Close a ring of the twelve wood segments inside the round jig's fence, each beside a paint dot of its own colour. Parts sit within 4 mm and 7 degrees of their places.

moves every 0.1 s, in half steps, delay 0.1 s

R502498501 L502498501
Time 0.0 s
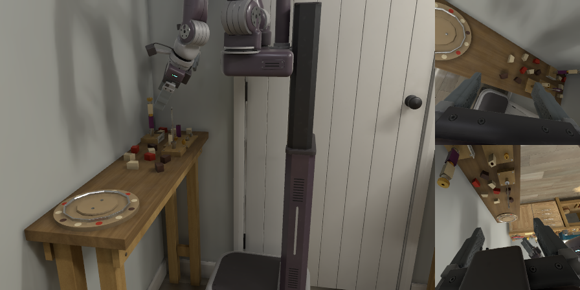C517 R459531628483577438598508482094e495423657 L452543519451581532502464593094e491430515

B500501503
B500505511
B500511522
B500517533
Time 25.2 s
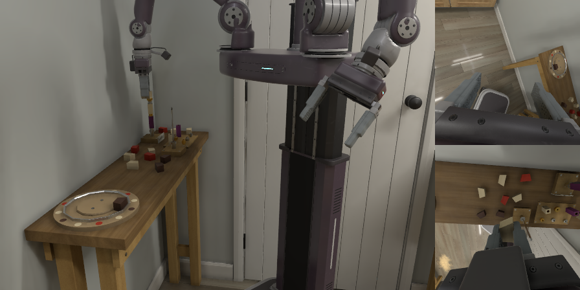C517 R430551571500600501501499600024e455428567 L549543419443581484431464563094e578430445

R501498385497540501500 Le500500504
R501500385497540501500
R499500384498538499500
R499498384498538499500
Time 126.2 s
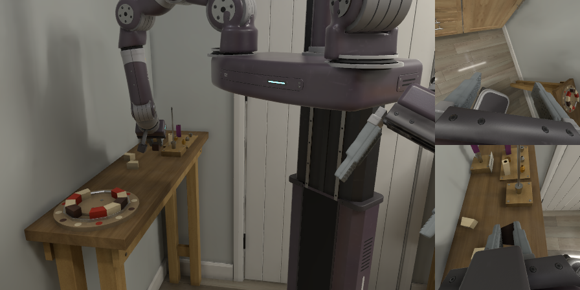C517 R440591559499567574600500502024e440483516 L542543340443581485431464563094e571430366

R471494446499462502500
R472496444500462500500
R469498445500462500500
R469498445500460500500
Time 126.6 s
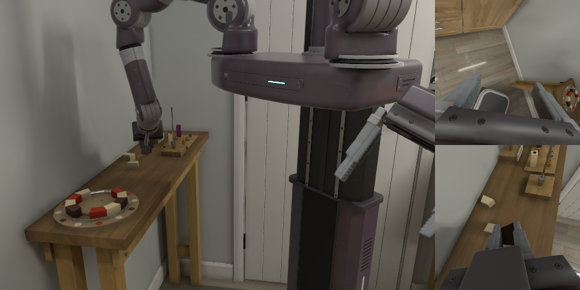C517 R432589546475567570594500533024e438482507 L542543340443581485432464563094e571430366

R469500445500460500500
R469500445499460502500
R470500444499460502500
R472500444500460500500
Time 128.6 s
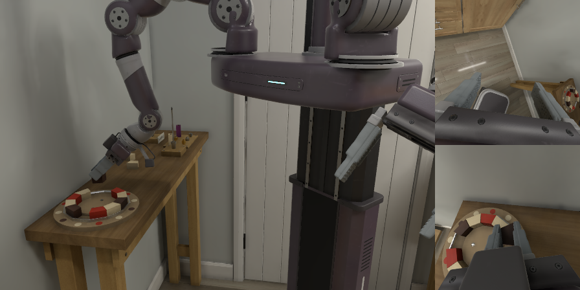C517 R405594489427567485480500598024e438488501 L542543340443581485432464563094e571430366

R501508498500478500500
R501502503500492500500
hold
hold
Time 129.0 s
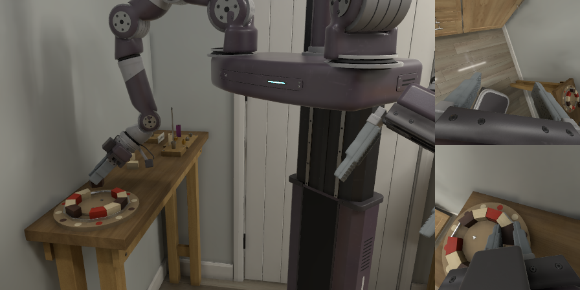C517 R405596488430567475467500594024e438488505 L542543341443581485432464563094e571430366

R497510501501500503500
R493522501
R496528500
R499526497
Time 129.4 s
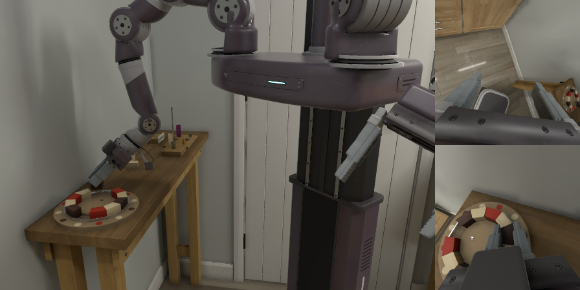C517 R404599488429566476467499594024e438493505 L542543340443581485432464563094e571430366

R502522496
R501516498
R500510500
hold
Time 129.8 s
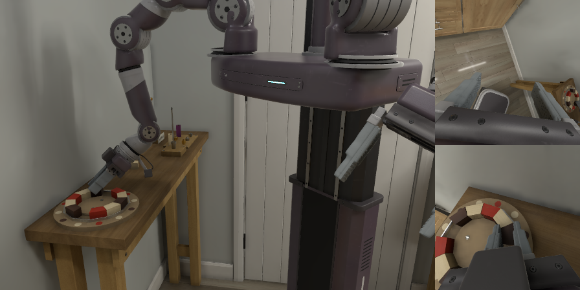C517 R404604488429566476467499594024e439496504 L542543340443581485432464563094e571430366

hold
hold
R502500501502500501510
R502500501502500501509
R502500501500500500500
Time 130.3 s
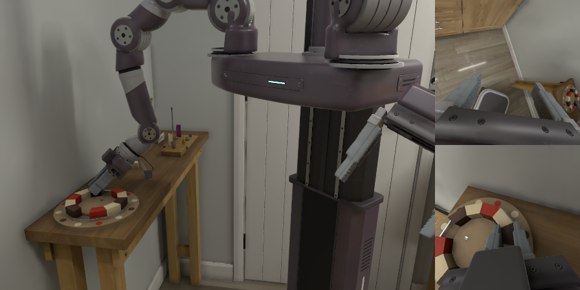C517 R404604488429566476467499594025e439497504 L542543340443581485432464563094e571430366

R500498500
hold
hold
hold
R501466507500500500511
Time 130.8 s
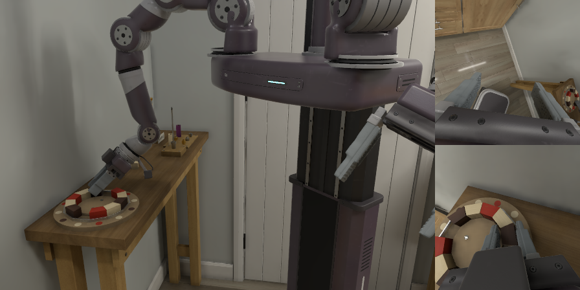C517 R404604488429566476467499594033e439497504 L542543340443581485432464563094e571430366

R502438520500502500500
R503434554500508500500
R506448587499514502500
R508468608499518502500
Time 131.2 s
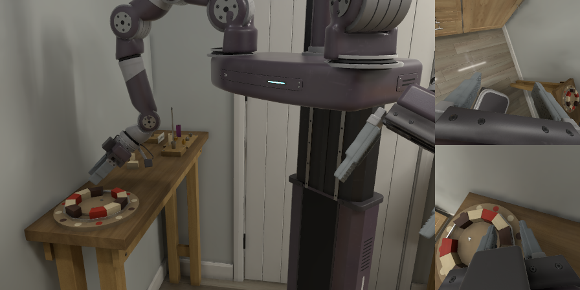C517 R404595493429567478469499595044e439487509 L542543340443581485432464563094e571430366

R507484616499522502500
R506492618499526502500
R506496618499530502500
R508498619500534500500
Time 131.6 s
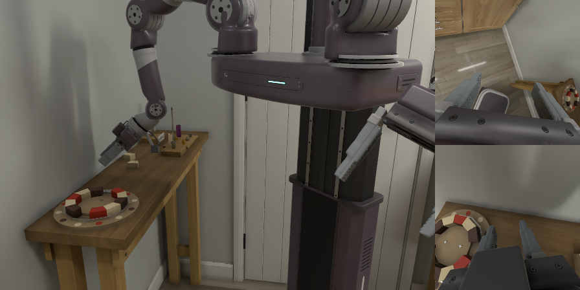C517 R405590517425566488484499599044e446483526 L542543341443581485432464563094e571430366

R510500619500536500500
R510500619502534501500
R510500619502534501500
R510502619502532501500
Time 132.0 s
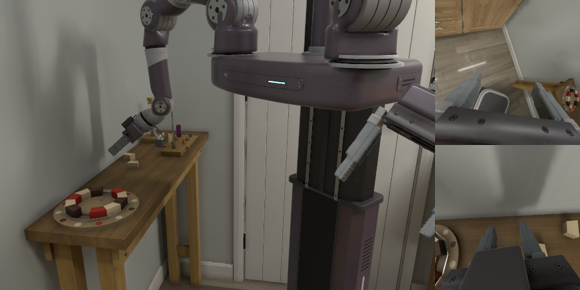C517 R407590542424565506508500600044e454484537 L542543341443581485432464563094e571430366

R509506615502530501500
R508512608502526501500
R507520595500522500500
R507526566500516500500
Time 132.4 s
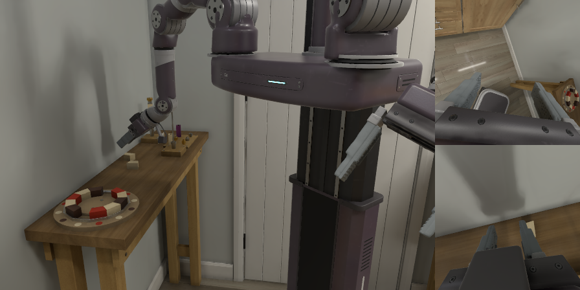C517 R409592566426564522528500596044e460486544 L542543341443581485432464563094e571430366

R504528537502512501500
R503518514
R501506503
hold
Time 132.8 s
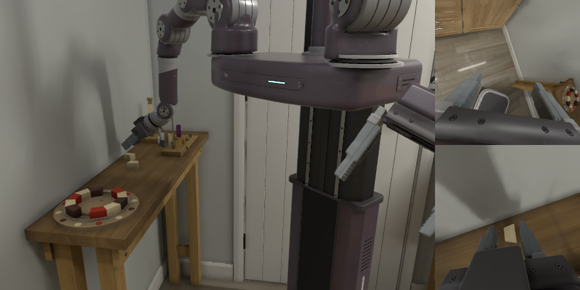C517 R410597576428564528536500593044e462493547 L542543341443581485432464563094e571430366

hold
hold
hold
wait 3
R490514502
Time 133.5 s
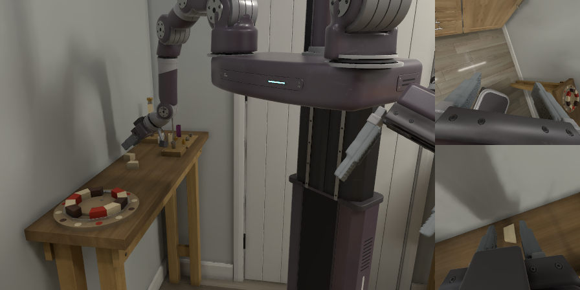C517 R410597576428564529537499593044e462493546 L542543341443581485432464563094e571430366

R482530506500502500495
R484536506
R489532504500502500496
R496524500
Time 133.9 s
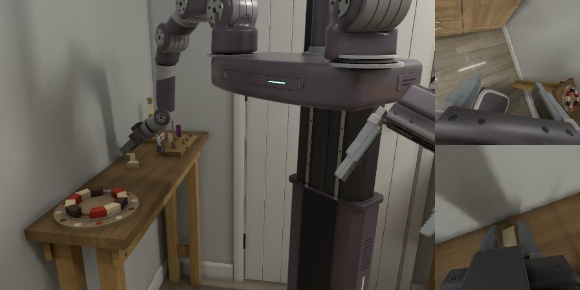C517 R407603577429564529537500593035e461499545 L542543341443581485432464563094e571430366

R501514498
R503506499
hold
hold
